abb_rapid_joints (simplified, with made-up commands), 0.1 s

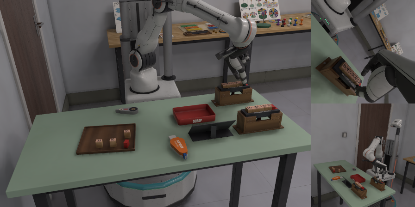R joints -37 25 82 -5 119 159, 396 418 113, -2 39 -92, -100 -10 -1, 23, tips 22 35 177, 22 96 178, 10 63 94, -14 59 83, -31 58 75. Torso joints 352. Camera 1561 -75 610, -89 8 -45, 11 99 -5
MoveAbsJ [-36.5,24.7,82.1,-5.4,119.1,159.4], v10, fine, tool0;
g_MoveTo 22.7;
Set_thumb [21.6,35.5,176.8];
Set_index [21.5,96.4,178.0];
Set_middle [9.5,62.6,93.7];
Set_ring [-14.1,59.3,82.9];
Set_little [-31.0,57.9,75.3];
Set_torso [352.0];

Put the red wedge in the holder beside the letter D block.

MoveAbsJ [-36.8,24.4,77.8,-13.4,127.3,153.1], v400, fine, tool0;
g_MoveTo 25.9;
Set_thumb [21.7,33.1,176.7];
Set_index [21.7,99.2,178.0];
Set_middle [8.6,63.1,100.1];
Set_ring [-14.1,57.7,90.3];
Set_little [-30.3,56.5,79.1];
